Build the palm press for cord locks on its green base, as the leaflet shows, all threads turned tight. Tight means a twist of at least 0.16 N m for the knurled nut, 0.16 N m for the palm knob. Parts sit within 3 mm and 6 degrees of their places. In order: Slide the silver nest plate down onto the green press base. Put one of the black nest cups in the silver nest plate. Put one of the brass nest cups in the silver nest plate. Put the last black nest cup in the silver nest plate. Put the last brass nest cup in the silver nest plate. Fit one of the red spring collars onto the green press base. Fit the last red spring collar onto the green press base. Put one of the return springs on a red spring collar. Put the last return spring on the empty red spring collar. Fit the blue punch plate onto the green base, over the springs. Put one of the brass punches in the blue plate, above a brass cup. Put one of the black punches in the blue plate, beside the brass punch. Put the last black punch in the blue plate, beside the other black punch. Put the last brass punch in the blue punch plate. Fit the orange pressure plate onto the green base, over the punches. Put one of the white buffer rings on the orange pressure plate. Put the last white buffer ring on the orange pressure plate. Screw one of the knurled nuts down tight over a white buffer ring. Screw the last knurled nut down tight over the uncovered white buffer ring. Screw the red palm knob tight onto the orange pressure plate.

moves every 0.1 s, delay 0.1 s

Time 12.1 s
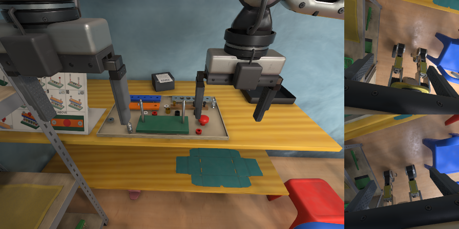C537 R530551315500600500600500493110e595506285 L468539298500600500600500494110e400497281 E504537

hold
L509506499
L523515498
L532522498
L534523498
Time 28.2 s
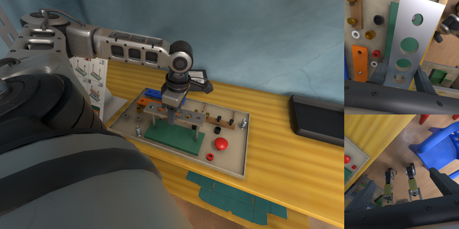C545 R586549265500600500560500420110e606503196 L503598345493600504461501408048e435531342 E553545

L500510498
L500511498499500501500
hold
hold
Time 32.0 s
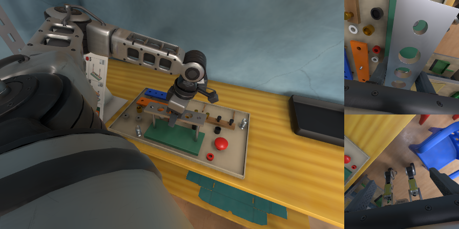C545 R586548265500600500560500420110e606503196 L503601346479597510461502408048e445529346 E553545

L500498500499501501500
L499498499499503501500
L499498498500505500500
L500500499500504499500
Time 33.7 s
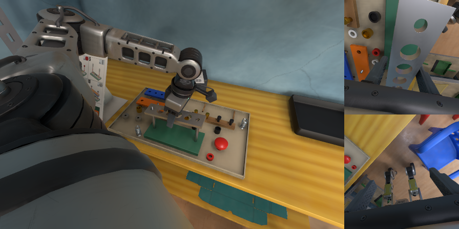C545 R586549265500600500560500420110e605503196 L502599345485599507456500410057e440530344 E553545

L500489500494499488500
L500489500494499488500
L500491500495500491500
hold
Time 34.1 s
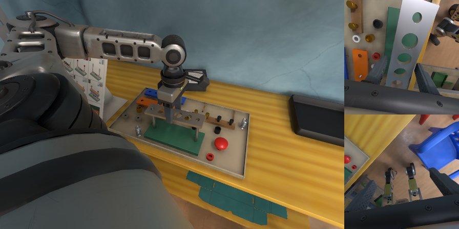C545 R586549265500600500560500420110e605503196 L502595345504600498457500410057e429532338 E553545

L501499501500500499500
hold
hold
L500502500502500496500
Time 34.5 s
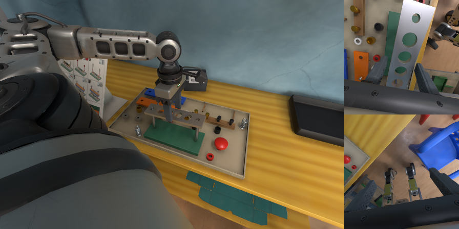C545 R586549265500600500560500420110e605503196 L503593345507600496457500410057e427532337 E553545

L500504500503500493500
hold
L500501500501500499500
hold
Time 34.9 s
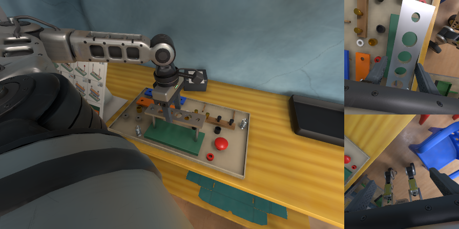C545 R586548265500600500560500420110e605503196 L503594345514599499457505410057e424533335 E553545

L500501500500500500481
hold
hold
L500500501
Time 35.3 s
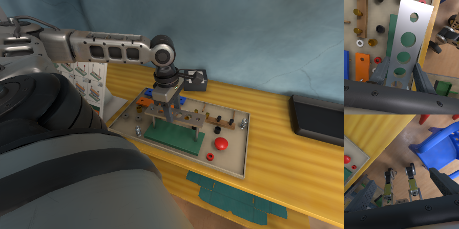C545 R586548265500600500560500420110e605503196 L503595345514599499457505410048e424533335 E553545

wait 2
L500498500498500503500
L500496500497500507500
L501493501499499507500
L501491502501498506500
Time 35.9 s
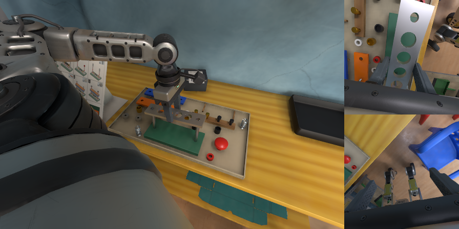C545 R586548265500600500560500420110e605503196 L503594345509600497456501410048e427532336 E553545

L502489503502496505500
L503487504503495505500
hold
L501494499500499501500
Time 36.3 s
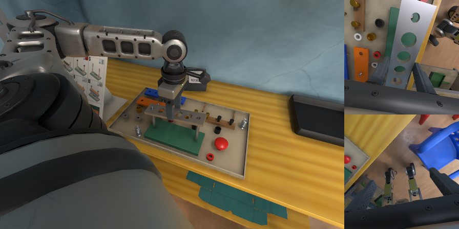C545 R586548265500600500560500420110e605503196 L503592346500600500461500408040e431531339 E553545

hold
hold
hold
L500500500500500500522
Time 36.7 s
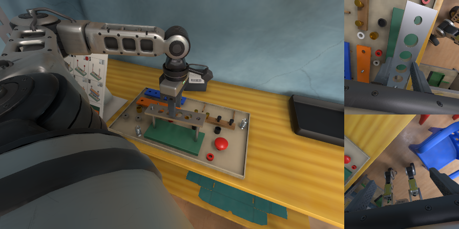C545 R586549265500600500560500420110e605503196 L503591346499600500462500408038e432531340 E553545

hold
hold
hold
hold
L498502499500501494500
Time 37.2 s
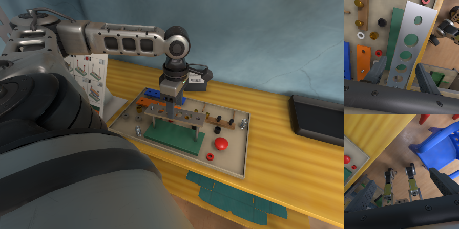C545 R586549265500600500560500420110e605503196 L503590346499600500462500408060e432531340 E553545

L497505498500503488500
L497507498499503489500
L500509499499502494500
L502508500
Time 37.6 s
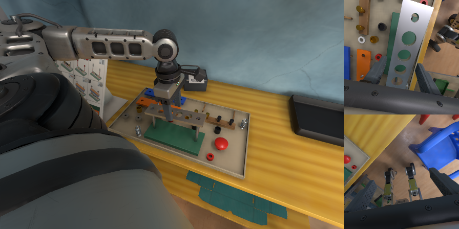C545 R586548265500600500560500420110e606503196 L503592346512599499459504409060e425532335 E553545

L501504500
L500501500
hold
L500500500500500500478
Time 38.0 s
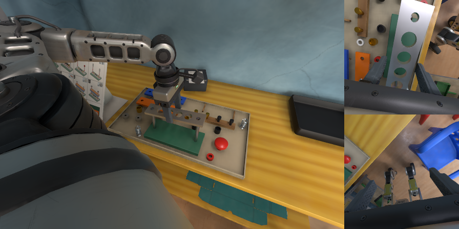C545 R586549265500600500560500420110e605503196 L503595345514599499459505409060e425533335 E553545

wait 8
L500499501
hold
hold
L501500502498499501500
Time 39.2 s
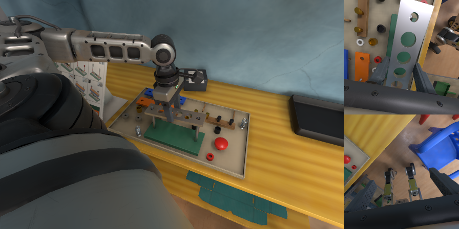C545 R586549265500600500560500420110e605503196 L503595345513599499459504409048e424533335 E553545

L501500502496498502500
L501500502497498501500
L501500501499499501500
L501502501501499503500
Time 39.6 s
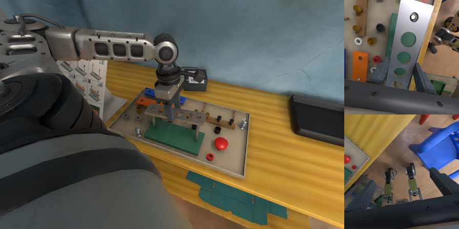C545 R586549265500600500560500420110e605503196 L503595346512599495461500408048e426532336 E553545

L500503500503500505500
L500503500503501505500
L500503500502500504500
L500504500502500504500
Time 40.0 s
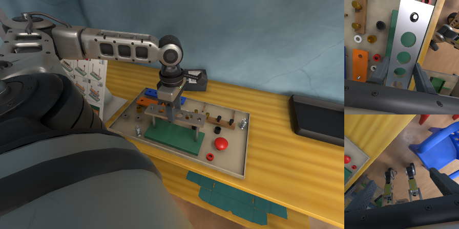C545 R586549265500600500560500420110e605503196 L503596346505600498462500408048e429532338 E553545

L500504500502500504500
L500502500501500503500
L501501500500500501500
hold
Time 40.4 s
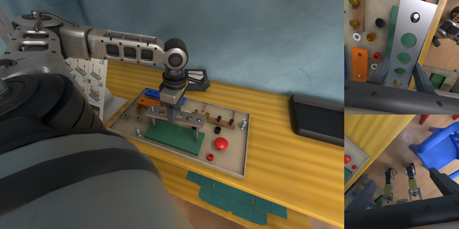C545 R586549265500600500560500420110e605503196 L503597346500600500462500408048e432531340 E553545

hold
L500498500501500501500
L500498500501500502500
L500497500502500503500
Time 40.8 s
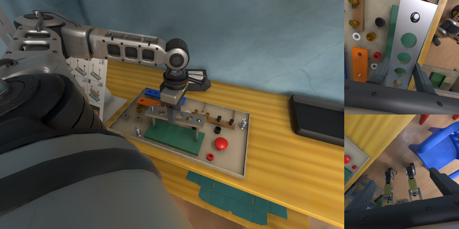C545 R586549265500600500560500420110e605503196 L503597346498600501462500408048e433531340 E553545

L500497500502500504500
L500499500502500505500
L500500501502500505500
L500501501501500503500
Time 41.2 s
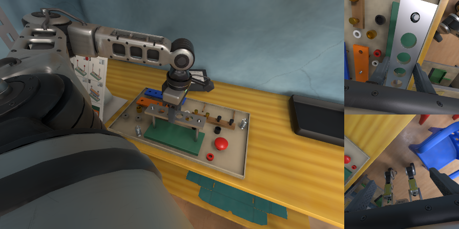C545 R586549265500600500560500420110e605503196 L503597346492600503462500408048e436531342 E553545

hold
hold
hold
L500514500
L500528500
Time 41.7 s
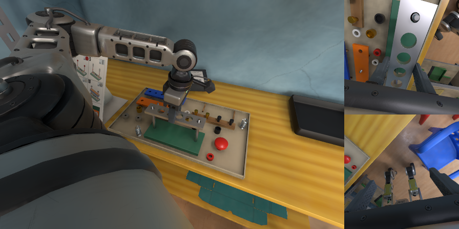C545 R586549265500600500560500420110e605503196 L503597346490599504462500408048e437531343 E553545

L500533500
L501532500500500500500
L501532500
L500530500
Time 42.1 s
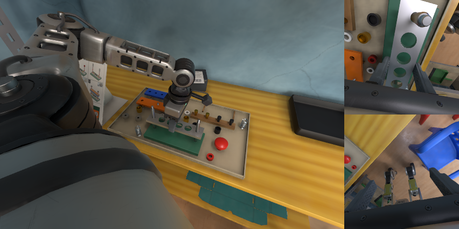C545 R586549265500600500560500420110e605503196 L503611346490599504462500408048e440533344 E553545

L500529501e509503504
L499525501
L500511501
L500501501501501500510
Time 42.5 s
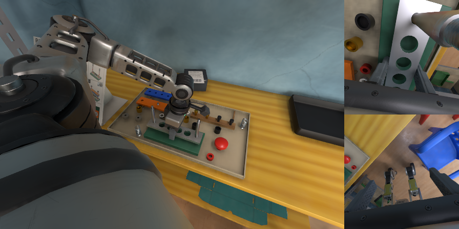C545 R586549265500600500560500420110e605503196 L503621346490599503462499407048e444534345 E553545

L500500501500501500509
hold
hold
L499498500
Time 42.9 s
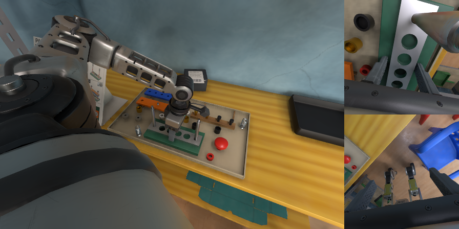C545 R586548265500600500560500420110e605503196 L503621346490599504461500408057e444534346 E553545

L500486500
L504474501500500500496
L516470507500500499500
L531474513499500498495
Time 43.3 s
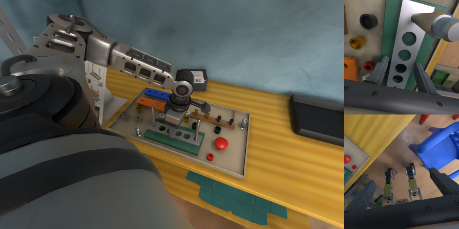C545 R586548265500600500560500420110e605503196 L504615347490599504461500408053e443533345 E553545

L543484518499500498500
L550494519499500498496
L553497515499500497500e548497510
L554498509499500497495e548497505
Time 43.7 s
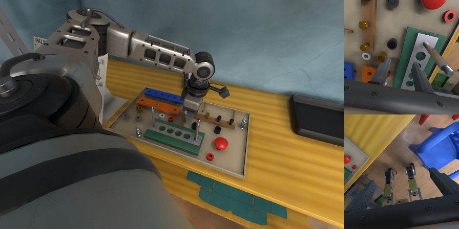C545 R586548265500600500560500420110e605503196 L521608354493600503461500408044e456531349 E553545

L552506500499500497500e546502501
L545517492499500497500e543507499
Re500502500 L529525491500500497500e527512498
L513526494500500497500e511513498
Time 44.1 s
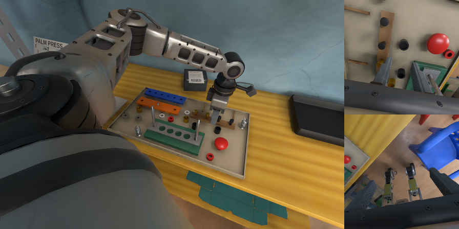C545 R586548265500600500560500420110e605503196 L543610354497600500461499408039e477532350 E553545

L503517498
L500506500500500499500
hold
hold
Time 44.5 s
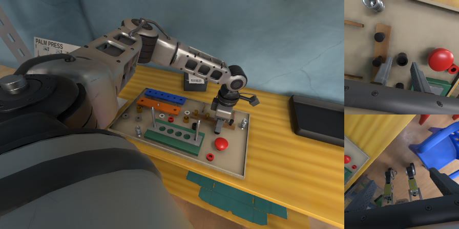C545 R586549265500600500560500420110e605504196 L547618353500600500461500408039e480536349 E553545

L500508500
L500516500499499500500
L500513500
L500505500
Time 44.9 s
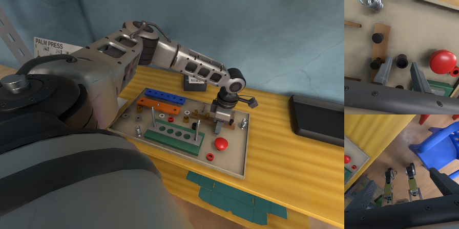C545 R586549265500600500560500420110e605504196 L547622353500600500462500407039e481538349 E553545

hold
hold
L500500500500500500476
hold
L500501500
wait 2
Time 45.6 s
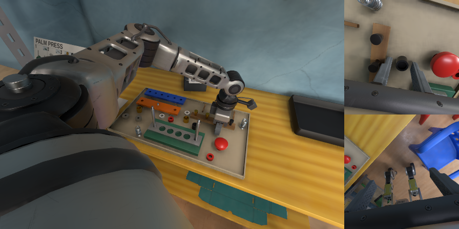C545 R586549265500600500560500420110e605504196 L547623353500600499462500407039e481539349 E553545

hold
hold
hold
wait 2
L498486500
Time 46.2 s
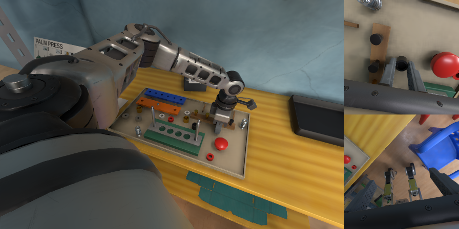C545 R586549265500600500560500420110e605504196 L547623353500600499462500407024e481539349 E553545

L493473500
L478469500
L461475498
L450485495
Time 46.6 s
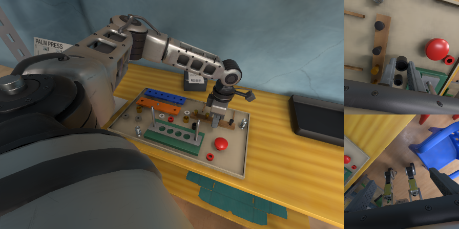C545 R586549265500600500560500420110e605504196 L540613353500600500462500407024e474535350 E553545

L447494492e447494495
L446499489e447496491
L449502487
L460508487
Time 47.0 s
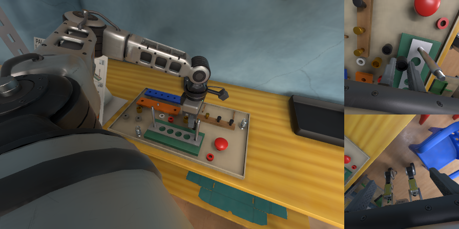C545 R586549265500600500560500420110e605503196 L517610349501600500462500407024e451532348 E553545

L474512488
L488509493
L497504498
hold
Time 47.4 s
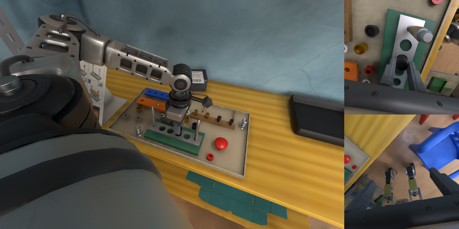C545 R586549265500600500560500420110e605504196 L507614345500600499462500407024e440533344 E553545

hold
L500503500
L500506500501501500500
L500508500
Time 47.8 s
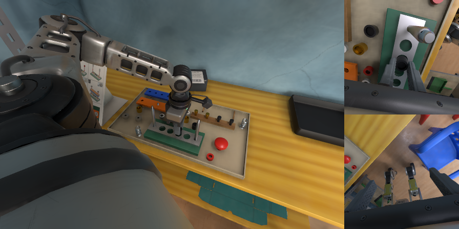C545 R586549265500600500560500420110e605504196 L507615345500600500462500407024e440533344 E553545

L500508500500500500500
L500506500
hold
L500500500
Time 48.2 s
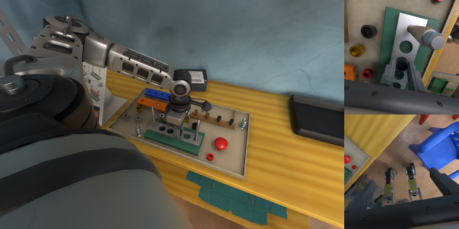C545 R586549265500600500560500420110e605504196 L507618345500600500462500408024e441534344 E553545

hold
hold
L500502500
L500504500500500500510
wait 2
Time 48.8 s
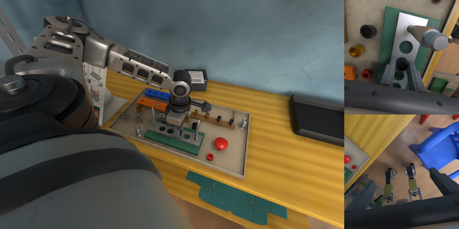C545 R586549265500600500560500420110e605504196 L507618345500600500462500408028e441534345 E553545

hold
L500498500
L500488500
L502479504500499499503
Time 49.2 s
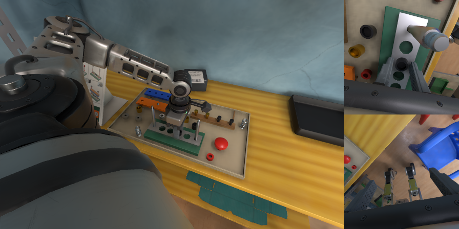C545 R586549265500600500560500420110e605504196 L507618345500600500462500408034e441534344 E553545

L510482517499495495500
L518491532497491490500
L520502542496489488500
L517511544497489487500
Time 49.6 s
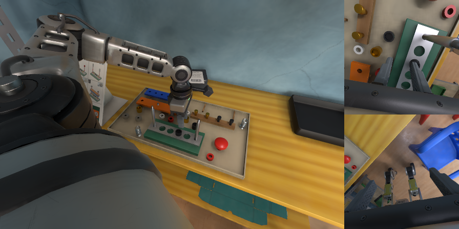C545 R586549265500600500560500420110e605504196 L513611355510599497471501404037e439533344 E553545

L512515534497489487500
L507514522497489488503
L503509511499493493500
hold
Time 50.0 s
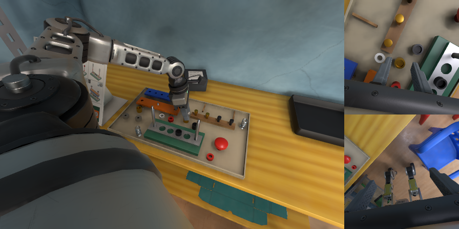C545 R586549265500600500560500420110e605504196 L517617368528596496487500401040e441534344 E553545

hold
hold
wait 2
L500509500
L500516500499500499500
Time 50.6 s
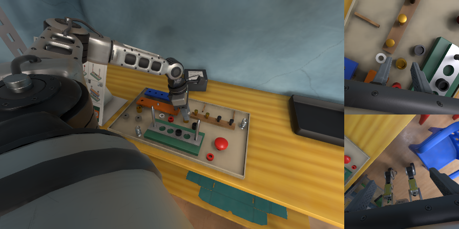C545 R586549265500600500560500420110e605504196 L517618368529596497487500401040e441535344 E553545

L500513500
L500505500500500500500e504499502
L500501500e502497501
hold
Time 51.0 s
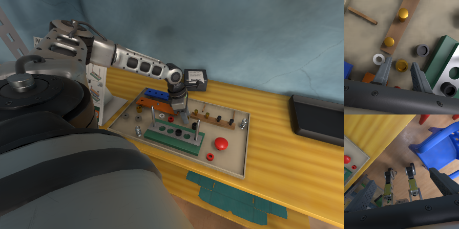C545 R586549265500600500560500420110e605504196 L517623368529596496487500401040e443535345 E553545

hold
L500500500500500500475
hold
hold
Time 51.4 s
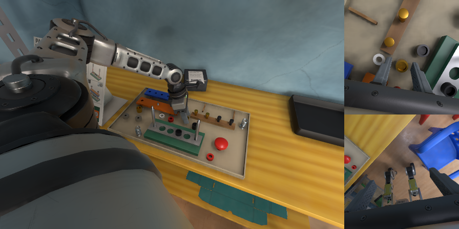C545 R586549265500600500560500420110e605504196 L517623368529596496487500401029e443535345 E553545

hold
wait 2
L499490498
L498479495
L497470486500497500500
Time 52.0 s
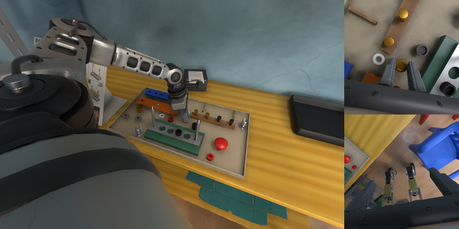C545 R586549265500600500560500420110e605504196 L517621367529596496487500401024e442535345 E553545

L494468476500493500500
L495473467500491500500
L497482460500491500500
L500494457499492500500
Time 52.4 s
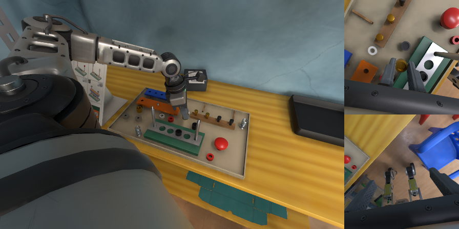C545 R586549265500600500560500420110e606504196 L515608358529596499496500400024e433533340 E553545

L502505460499492500500
L503515474499491500500
L504519490499492500500
L503514498
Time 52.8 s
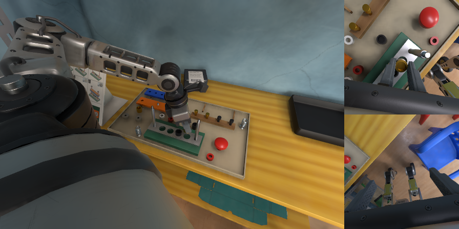C545 R586549265500600500560500420110e605504196 L515610342529596503509500400024e431533340 E553545

L501505500500498500500
hold
hold
L499502501
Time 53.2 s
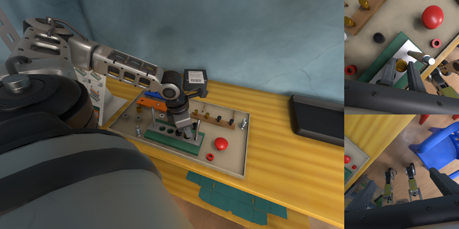C545 R586549265500600500560500420110e605504196 L516613341529596504514500401024e433534341 E553545

L498505501
L499508501
L500508500
L500505500
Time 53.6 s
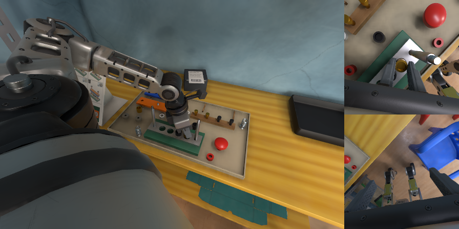C545 R586549265500600500560500420110e605504196 L516615342529596504514500401024e434534341 E553545

hold
hold
L500502500
L500504500501500500510
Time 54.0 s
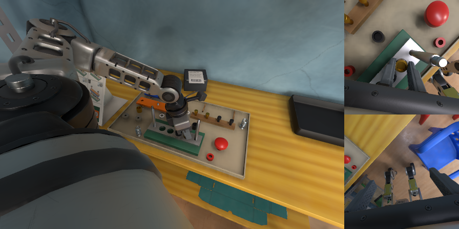C545 R586549265500600500560500420110e605504196 L516617342529596504514500401024e434534341 E553545

hold
hold
hold
L500499500
L500493500
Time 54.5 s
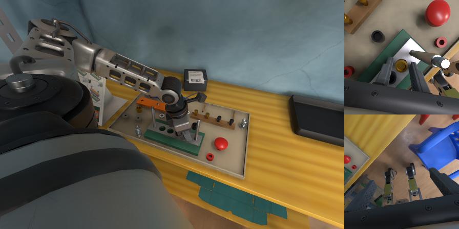C545 R586549265500600500560500420110e605504196 L516618342529596504514500401034e434534341 E553545

L499485502499499500500
L497479510498494503500
L496478518498489506503
L498486525497487507500
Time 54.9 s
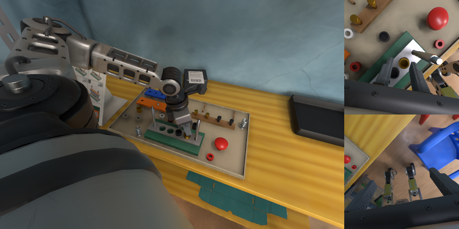C545 R586549265500600500560500420110e606504196 L515610345526596504520499402035e433533340 E553545

L500497530497487507500
L505506530497487507500e523498512
L511513525497486508500e531498515
L517517516497486508500
